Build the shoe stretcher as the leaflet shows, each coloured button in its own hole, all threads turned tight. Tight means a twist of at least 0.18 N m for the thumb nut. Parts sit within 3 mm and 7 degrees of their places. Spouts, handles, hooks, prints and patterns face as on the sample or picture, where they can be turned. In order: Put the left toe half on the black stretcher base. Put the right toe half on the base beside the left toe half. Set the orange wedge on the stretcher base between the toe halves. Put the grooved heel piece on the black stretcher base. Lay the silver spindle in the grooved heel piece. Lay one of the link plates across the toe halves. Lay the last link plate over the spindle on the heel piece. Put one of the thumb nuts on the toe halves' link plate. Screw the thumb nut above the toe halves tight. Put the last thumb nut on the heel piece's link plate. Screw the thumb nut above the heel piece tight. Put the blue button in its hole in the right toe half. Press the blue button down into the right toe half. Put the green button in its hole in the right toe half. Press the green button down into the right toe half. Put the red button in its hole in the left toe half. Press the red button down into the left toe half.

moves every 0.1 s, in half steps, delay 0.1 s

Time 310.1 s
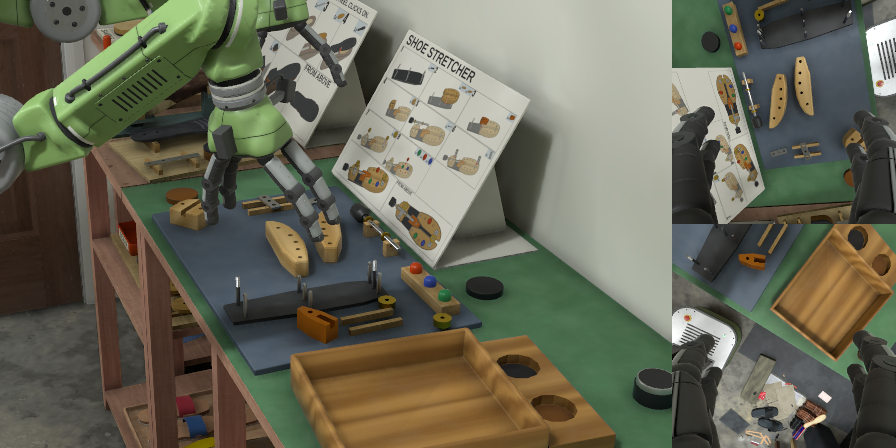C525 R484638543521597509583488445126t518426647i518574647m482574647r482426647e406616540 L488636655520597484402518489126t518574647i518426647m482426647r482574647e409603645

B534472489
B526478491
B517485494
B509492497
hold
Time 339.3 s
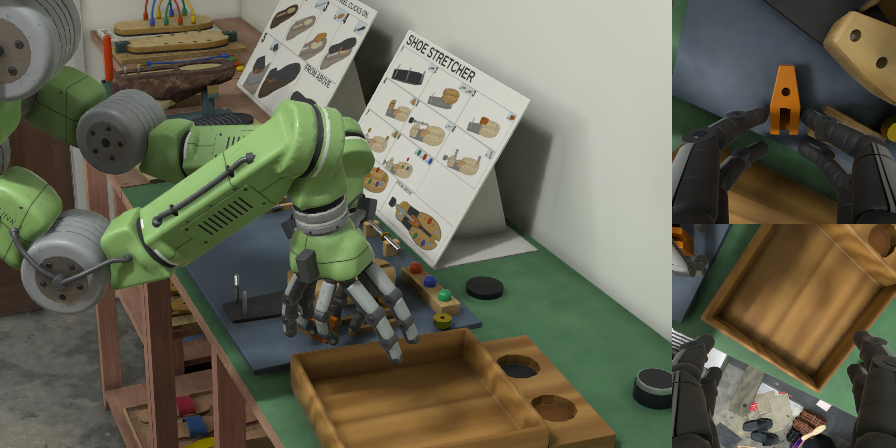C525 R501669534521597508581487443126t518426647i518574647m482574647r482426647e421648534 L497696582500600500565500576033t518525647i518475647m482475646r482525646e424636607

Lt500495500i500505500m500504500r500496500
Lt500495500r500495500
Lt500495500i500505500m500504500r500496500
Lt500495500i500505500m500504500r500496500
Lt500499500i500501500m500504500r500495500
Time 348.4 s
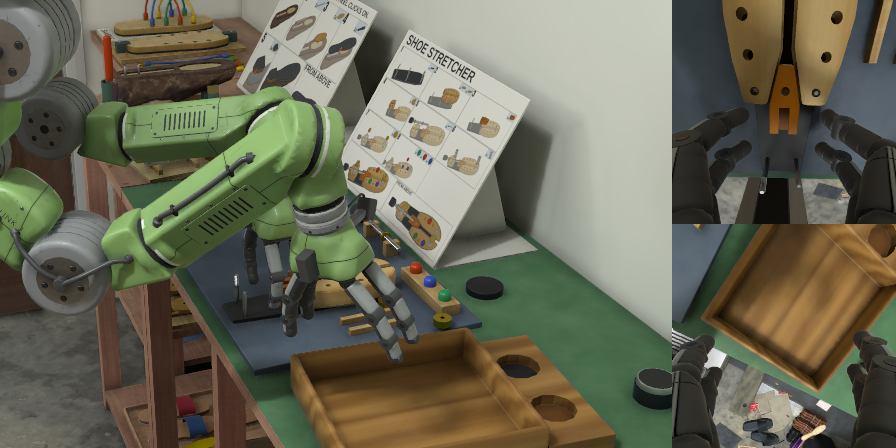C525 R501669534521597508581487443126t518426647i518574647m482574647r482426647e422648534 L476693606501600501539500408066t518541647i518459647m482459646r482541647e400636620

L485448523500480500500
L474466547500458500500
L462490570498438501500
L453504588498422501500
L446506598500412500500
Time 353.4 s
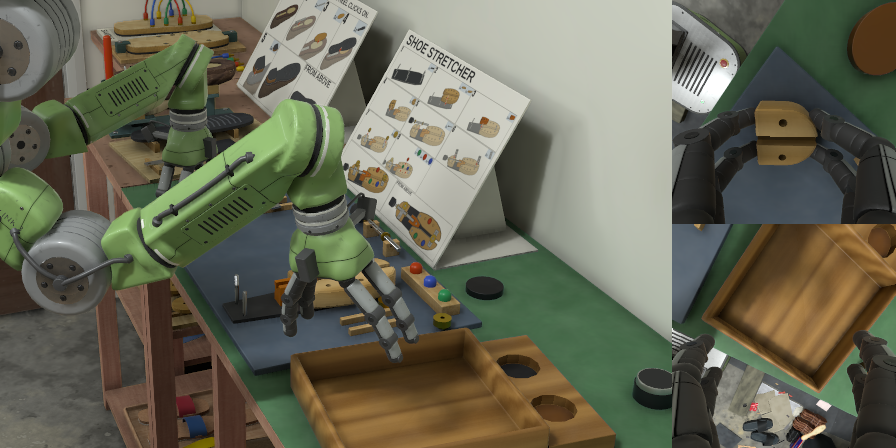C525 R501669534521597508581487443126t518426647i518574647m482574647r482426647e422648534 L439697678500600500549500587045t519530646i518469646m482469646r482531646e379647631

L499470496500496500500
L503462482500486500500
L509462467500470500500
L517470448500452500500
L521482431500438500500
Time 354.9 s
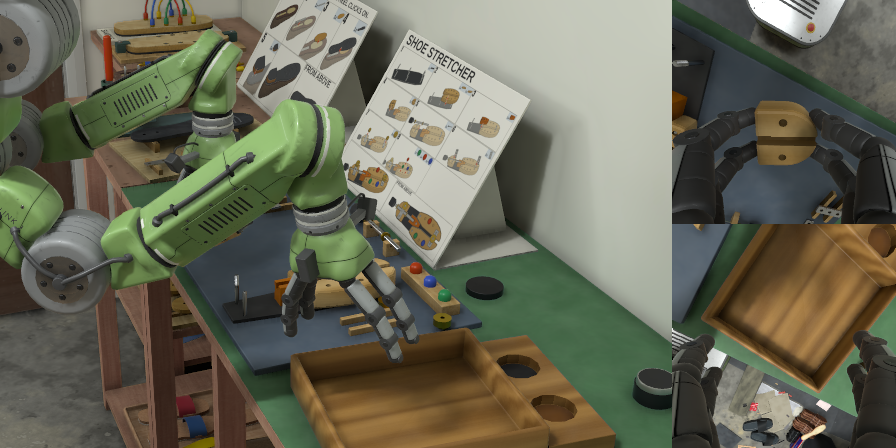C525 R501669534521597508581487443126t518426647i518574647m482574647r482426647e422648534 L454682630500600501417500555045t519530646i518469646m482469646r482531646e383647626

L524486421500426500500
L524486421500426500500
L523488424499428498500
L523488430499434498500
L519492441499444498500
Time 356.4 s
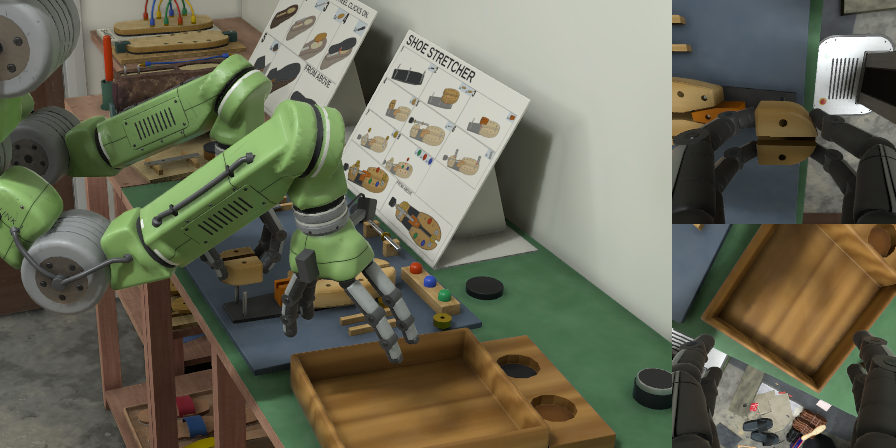C525 R501669534521597508581487443126t518426647i518574647m482574647r482426647e422648534 L464682601500600500407500463045t519530646i518469646m482469646r482531646e395647619

L497510503
L497510503e496504501
L498510501499500498500e497502500
L497510500e497502503
L497510500e498506501
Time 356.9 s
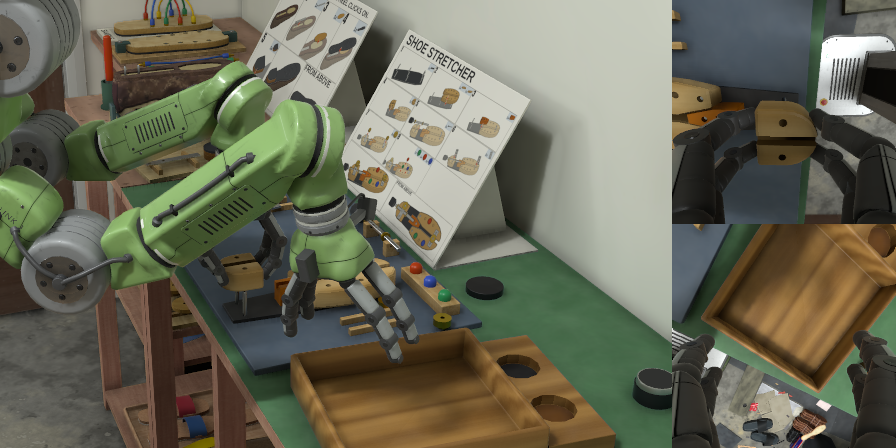C525 R501669534521597508581487443126t518426647i518574647m482574647r482426647e422648534 L464685601500600500407500463045t519530646i518469646m482469646r482531646e394648619

L497508500
L498508501
L498508501t499483495i501526492m501526492r501474492
L497512500i501526492m501526492r501473492
L497510500i501526492m501526492r501474492
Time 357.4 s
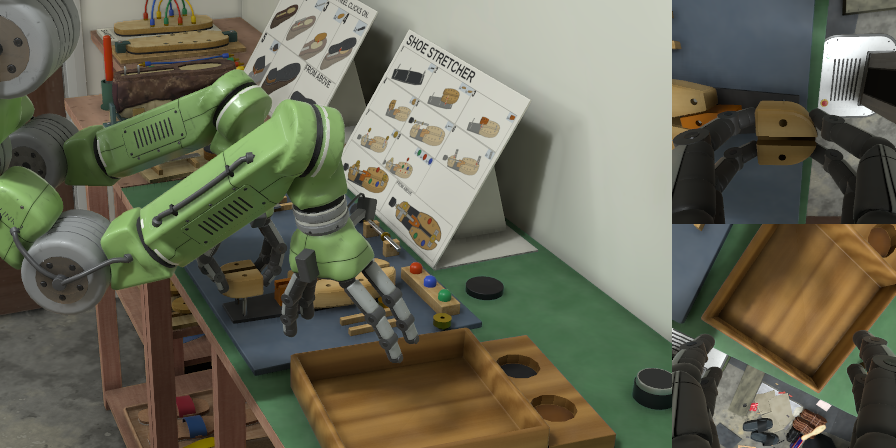C525 R501669534521597508581487443126t518426647i518574647m482574647r482426647e422648534 L464688601500600500407500463045t519530646i518469646m482469646r482531646e393650620

L497510500i501526492m501526492r501474492
L498508501i501526492m501526492r501474492
L498508501i501526492m501526492r501474492
L498510501i501526492m501526492r501474492
L497510500i501526492m501526492r501474492
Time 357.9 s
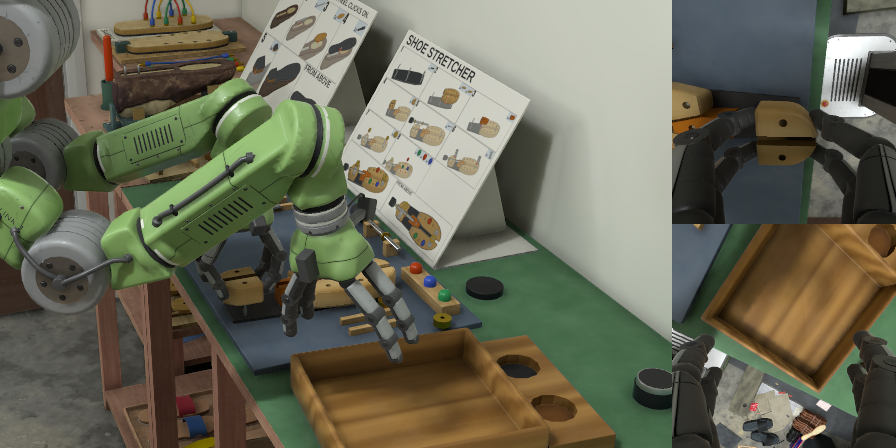C525 R501669534521597508581487443126t518426647i518574647m482574647r482426647e422648534 L464691601500600500407500463045t519530646i518469646m482469646r482531646e393652620

L497510500i501526492m501526492r501473492
L498508501i501526492m501526492r501474492
L497510500i501526492m501526492r501474492
L497510500i501526492m501526492r501474492
L498510501i501526492m501526492r501474492
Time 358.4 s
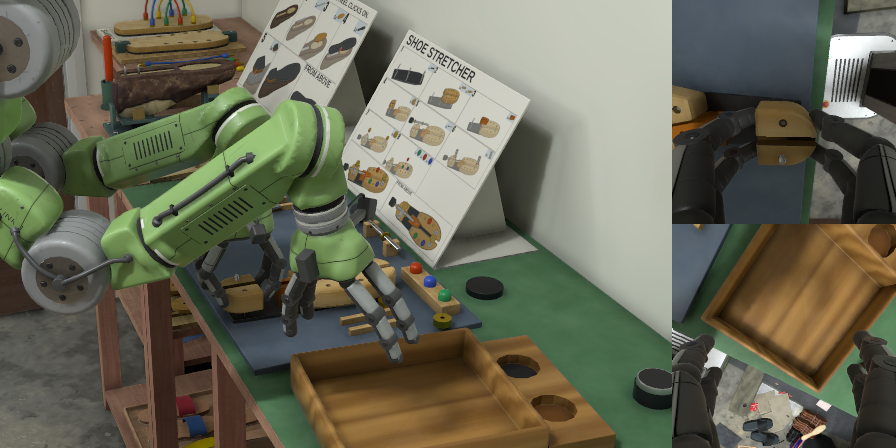C525 R501669534521597508581487443126t518426647i518574647m482574647r482426647e422648534 L464694601500600500407500463045t519530646i518469646m482469646r482531646e392653620

L498510501i501526492m501526492r501473492
L497508500i501526492m501526492r501474492
Li501526492m501526492r501474492
Li501526492m501526492r501474492
Li501526492m501526492r501473492
Li501526492m501526492r501473492
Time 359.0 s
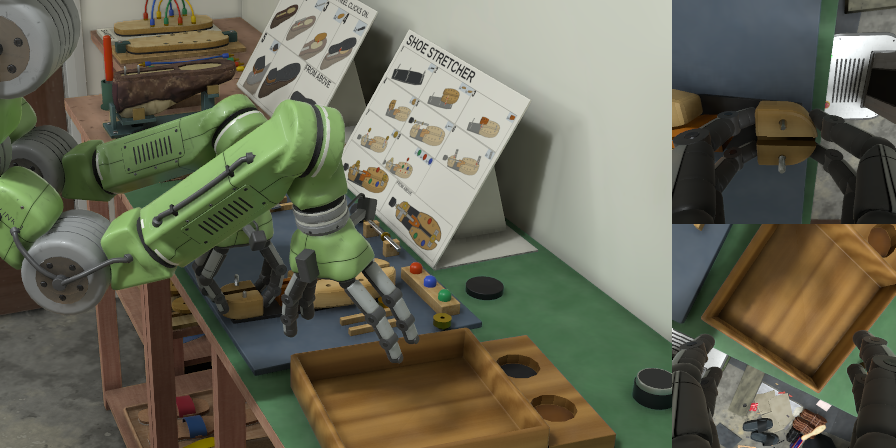C525 R501669534521597508581487443126t518426647i518574647m482574647r482426647e422648534 L464695601501600500407500463046t519531646i518469646m482469646r482532646e392654620

L498500501t499487497i501520495m501520495r501480495
Lt500496499i500507499m500507499r500493499
Lt500501500i500499500m500499500r500501500
Lt500501500i500499500m500499500r500501500
Lt500501500i500498500m500498500r500501500
Lt500502500i500498500m500498500r500502500
Lt500506500i500494500m500495500r500505500
Lt500509500i500492500m500492500r500509500
Lt500507500r500507500
Li500496500r500504500
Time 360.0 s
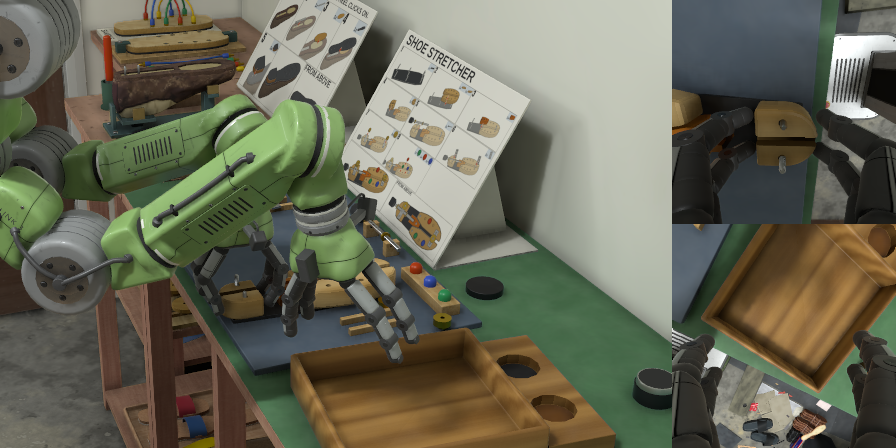C525 R501669534521597508581487443126t518426647i518574647m482574647r482426647e422648534 L464696601500600500407500463064t519540646i518460647m482462646r482540646e392654620

Lm500496501
Lm500496501
hold
hold
Lm500497500
Lm500497500
hold
Lm500496500
hold
Li500499500
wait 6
L498484501t500494500i500505500m500505500r500494500
L498468501498502501500t500489500i500511500m500511500r500489500
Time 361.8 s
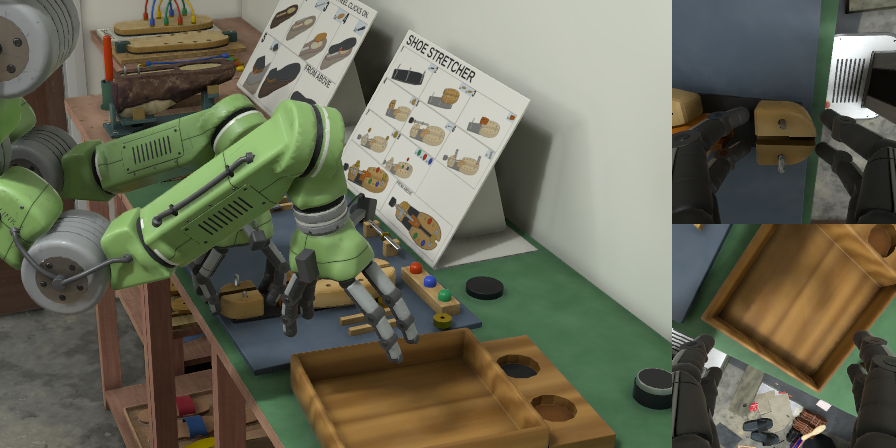C525 R501669534521597508581487443126t518426647i518574647m482574647r482426647e422648534 L464695601501600500407501463066t519541646i518459646m482458647r482541646e392654620

L501450504500508500500t500488500i500512500r500488500
L504444512502516499500t500494500i500511500m500512500r500490500
L515460531502536496500t500495499i500507499m500507499r500493499
Re500502500 L528482550505558493500t500498500i500501500m500502500r500499500e508472509
L535496562508576491500t500497500i500504500m500504499r500497500
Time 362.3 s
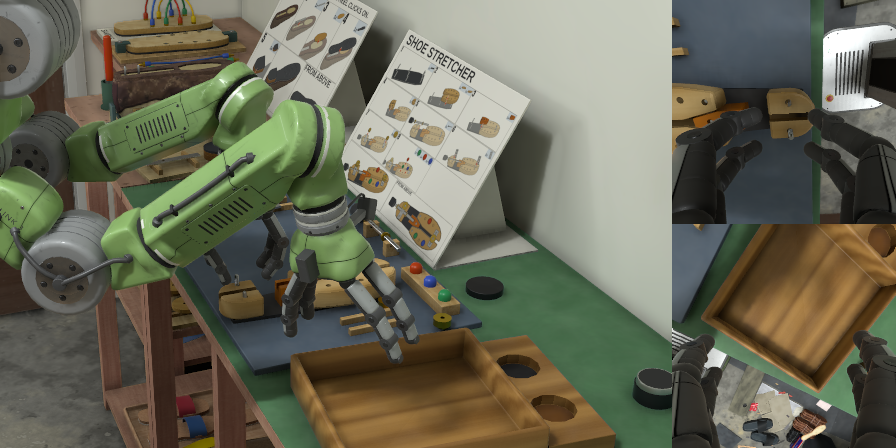C525 R501669534521597508581487443126t518426647i518574647m482574647r482426647e422648534 L467684606503600500402503482040t519529646i518473646m482472647r482527646e394647621

L541498570510586490500t500491498i500513497m500514496r500487497
L542500574511590491500t500499500i500503500m500503500r500498500
L542498574514590491500i500497501m500498501r500502501
L542498574516590492500
L542498574519590492500
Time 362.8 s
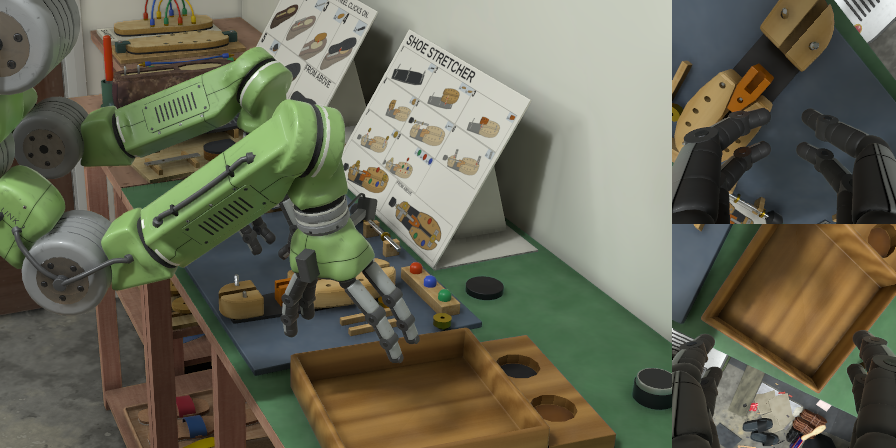C525 R501669534521597508581487443126t518426647i518574647m482574647r482426647e422648534 L479684625512599504419507558034t519526646i518476646m482476646r482524646e398644625

L542498574521590494500
L539500574522590495500
L542498574523588494500
L542500574525588495500
L542498574529588497500
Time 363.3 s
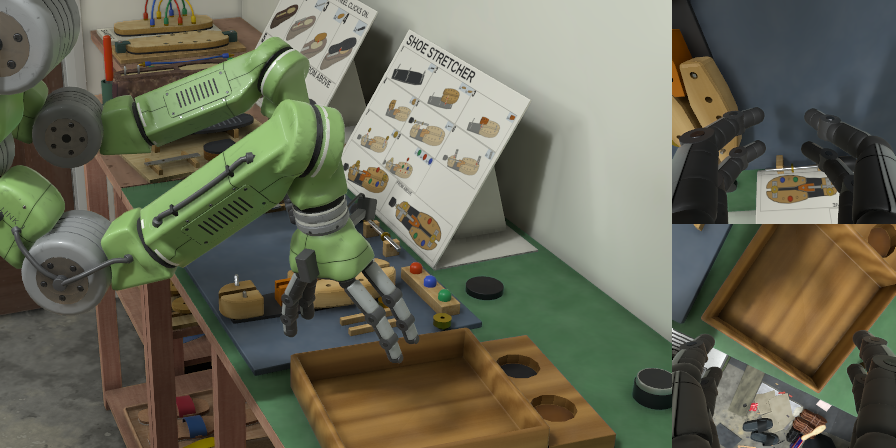C525 R501669534521597508581487443126t518426647i518574647m482574647r482426647e422648534 L491684645522597509489493599037t519526646i518473647m482474647r482526647e404642630

L541498572529588497500
L541498572530586499500
L541500572533584499500
L537498568532578498500
L532500559528570500500
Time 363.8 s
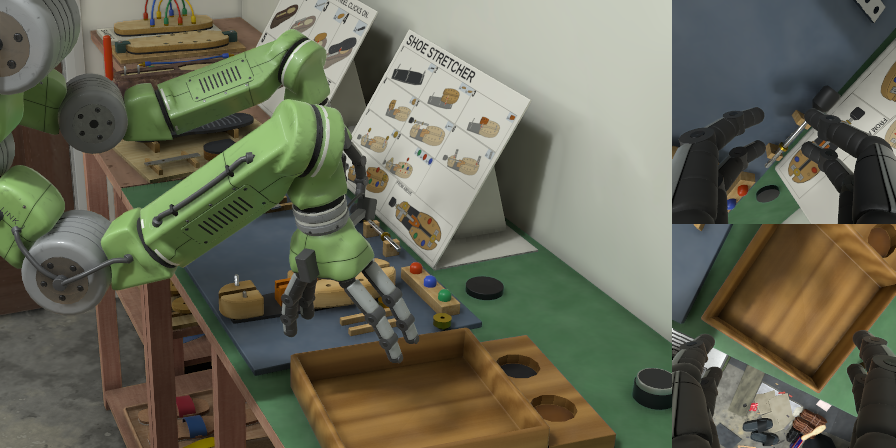C525 R501669534521597508581487443126t518426647i518574647m482574647r482426647e422648534 L503684664532594514561469573037t519527646i518473647m482474647r482526647e411639637

L526502548526556500500
L520506538520542499500
L513514523513528500500
L505520509507514499500
L500512503
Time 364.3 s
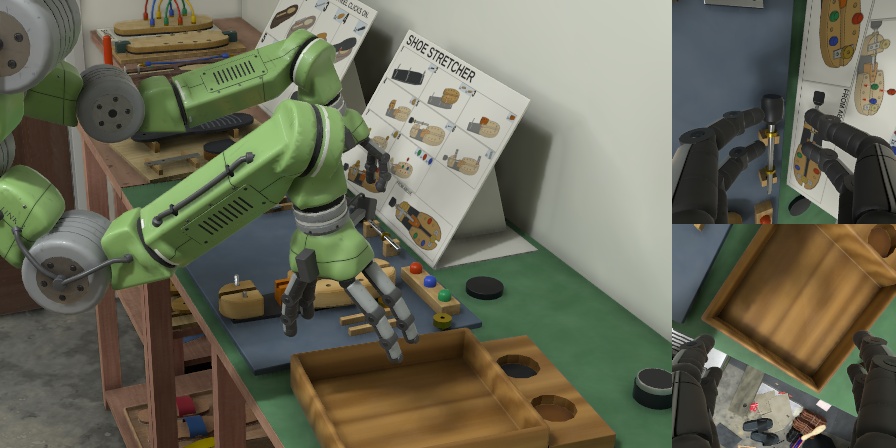C525 R501669534521597508581487443126t518426647i518574647m482574647r482426647e422648534 L510687675537592516584460536037t519527646i518473647m482474647r482526647e414638640

L497504500
hold
hold
L499510498
L499520498
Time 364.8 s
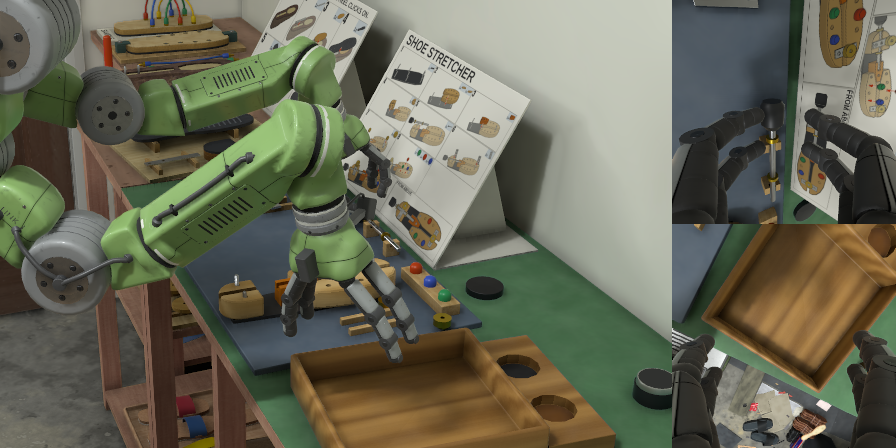C525 R501669534521597508581487443126t518426647i518574647m482574647r482426647e422648534 L510689675537591516584459535037t519527646i518473647m482474647r482526647e413638640

L497528500
L497530500500500500500
L497528500
L497520500
L497512500
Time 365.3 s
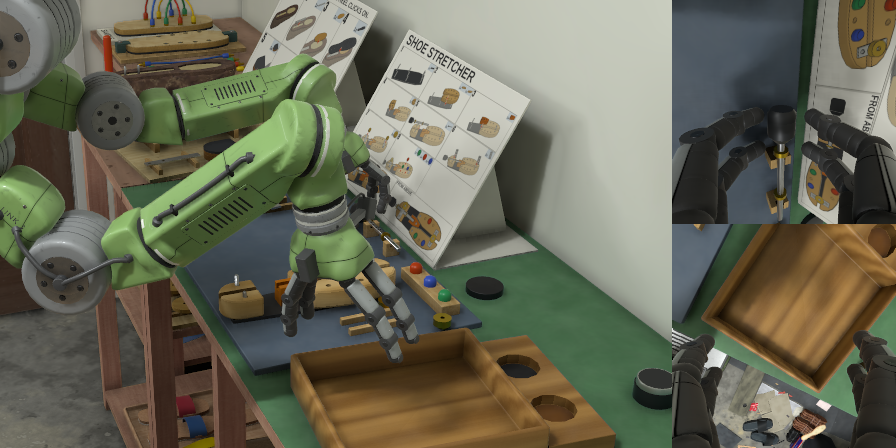C525 R501669534521597508581487443126t518426647i518574647m482574647r482426647e422648534 L510696675537591516585460535037t519527646i518473647m482474647r482526647e413640640

hold
hold
Lt500498501i500504500m500503500r500497500
Lt500496501i500506500m500505500r500495500
Lm500505500r500495500
Lt500494500i500506500m500505500r500495500
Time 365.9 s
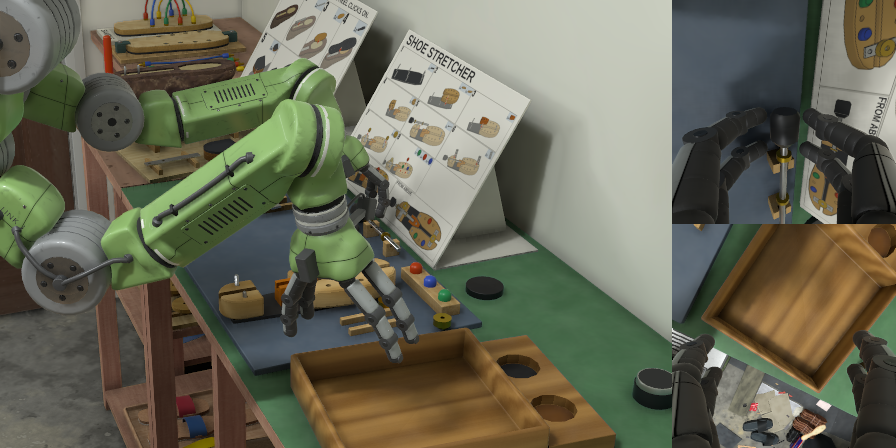C525 R501669534521597508581487443126t518426647i518574647m482574647r482426647e422648534 L510697675537591516584459535029t519523647i518478647m482477647r482523647e413641640

Lt500494500i500506500m500505500r500495500
Lt500494500i500506500m500505500r500495500
Lt500499499i500501499m500505500r500495500
Lm500505500r500495500
Lm500505500r500495500
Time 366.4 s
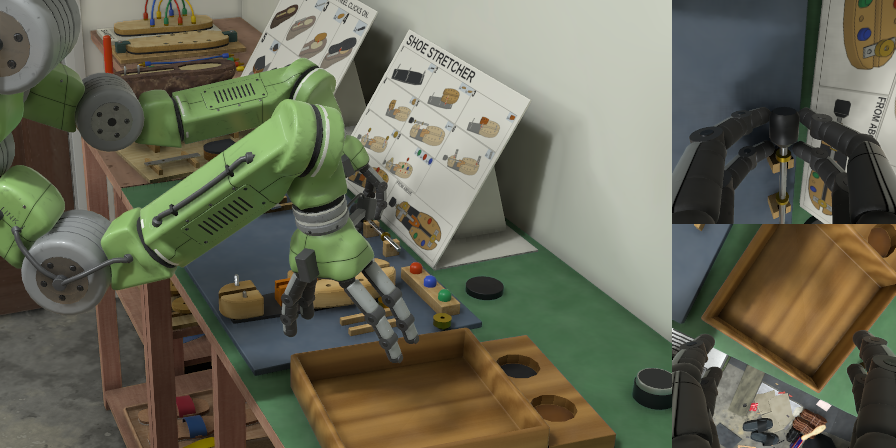C525 R501669534521597508581487443126t518426647i518574647m482574647r482426647e422648534 L510697675537591516584459535025t519521647i518479647m482484647r482516647e413641640

Lm500505500r500495500
Li500501500m500505500r500495500
Li500502499m500502499r500498499
Lt500490496i500516494m500514493r500486493
Lt500480492i500529487m500525486r500475486
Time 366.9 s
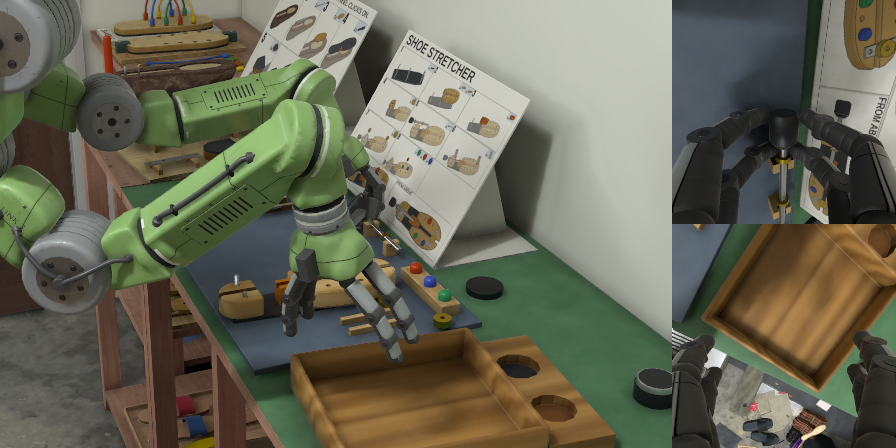C525 R501669534521597508581487443126t518426647i518574647m482574647r482426647e422648534 L510697675537591516584459535024t519520646i518480646m482489646r482511646e413641640

Lt500475489i500535482m500531481r500468481
Lt500478490i500531485m500526485r500474485
Lt500483493i500524489m500519490r500481490
Li500525490m500519491r500482491
L497496500
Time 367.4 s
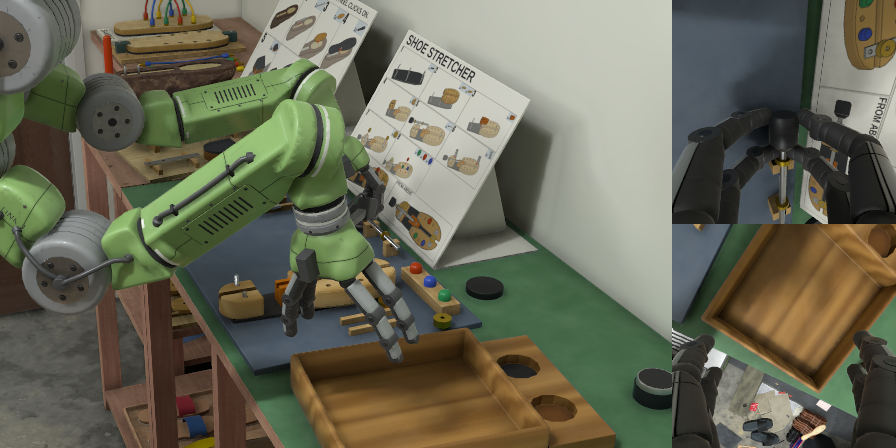C525 R501669534521597508581487443126t518426647i518574647m482574647r482426647e422648534 L510697675537591516584459535021t519518646i518481646m482491645r482508645e413641640

hold
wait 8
L497494500
L497480500
L497464500
L496444495499498498500
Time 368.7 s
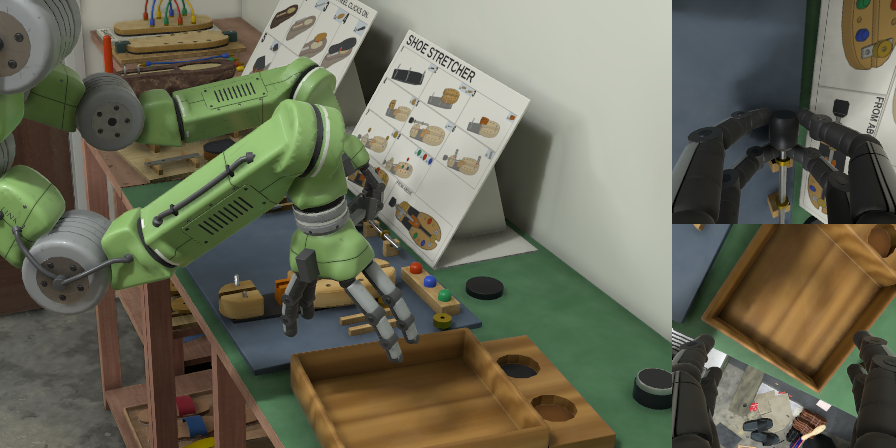C525 R501669534521597508581487443126t518426647i518574647m482574647r482426647e422648534 L510694675537591516584459535021t519518646i518481646m482491645r482508645e413640640

L490432488496494501500
L476432468491484502500t499481492i500529487m500522488r500479489
L460446448487474503500t499478490i500532484m500525485r500476486
L445470429483464504500t500476488i500535481m500528483r500473484
L437488417479456506500
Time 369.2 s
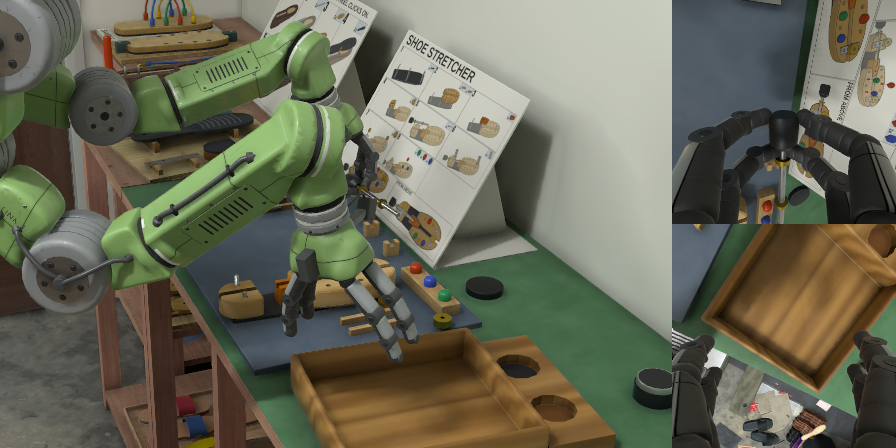C525 R501669534521597508581487443126t518426647i518574647m482574647r482426647e422648534 L504679667534593515579463549021t518518646i518481646m482491645r482508645e408638636

L434498409478452508500i500534482r500474485
L434498409478452508500
L432500411481452508500
L432500411481452508500
L432500411482450510500
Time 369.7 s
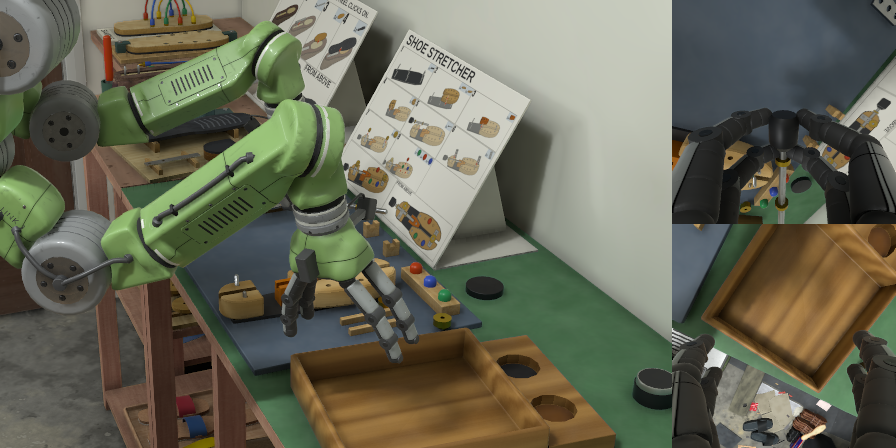C525 R501669534521597508581487443126t518426647i518574647m482574647r482426647e422648534 L486679643523597511551478583021t519518645i518481646m482492645r482508645e397641628

L432500411484450508500
L432500411485450510500
L432500411486450511500
L432500411486450511500
L432500411488450510500
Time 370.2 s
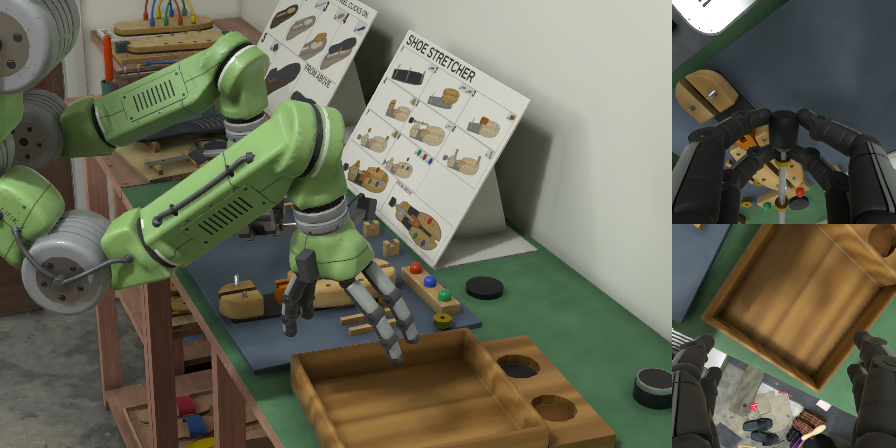C525 R501669534521597508581487443126t518426647i518574647m482574647r482426647e422648534 L470679622513599506513492599021t519518645i518481646m482492645r482508645e389643624

L431500412489450512500
L433502415492452512500
L445514429493460511500
L459528446494468508500
L473534467497482505500
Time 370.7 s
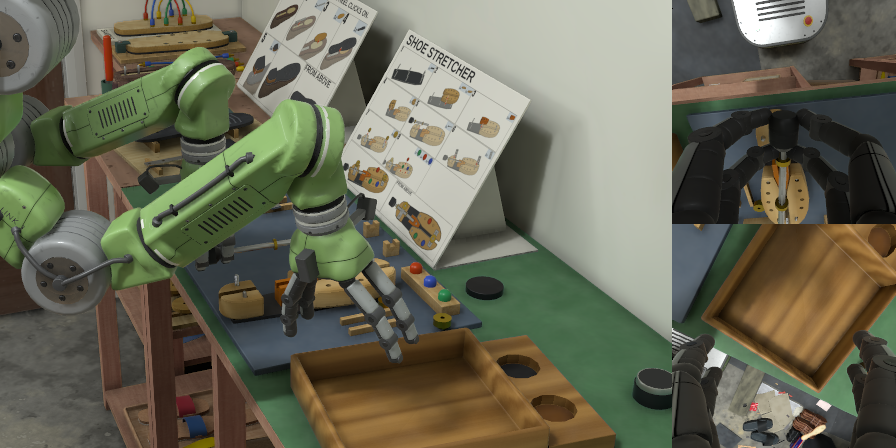C525 R501669534521597508581487443126t518426647i518574647m482574647r482426647e422648534 L452681598502600501469499595021t519518645i518481646m482492645r482508645e382645621

L487530487498492501500
L495518497
hold
hold
Li500535481m500527484r500475486
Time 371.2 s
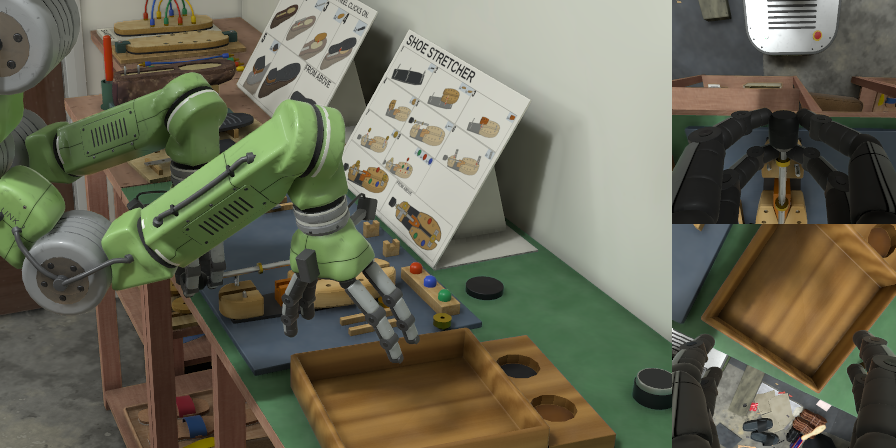C525 R501669534521597508581487443126t518426647i518574647m482574647r482426647e422648534 L450686595500600500463500593021t519518645i518481646m482492645r482508645e381648621

L498500501500500500500
L497502503498500504500
L497504503497502505500
L497506503
L497508503500500500500e496498501
L497508500e496498501
